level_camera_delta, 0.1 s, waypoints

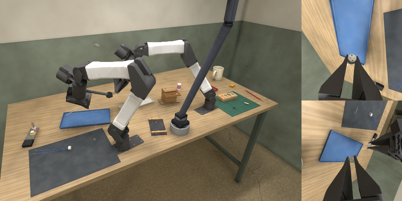R -161 483 895, -59 71 -38, -35 -65 -67, 11. L -298 527 824, -30 84 45, -6 46 -89, 16. Camera 660, 1 51 86, 100 -2 0

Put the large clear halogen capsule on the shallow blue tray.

R485513502513494506498 L483509455489496509495
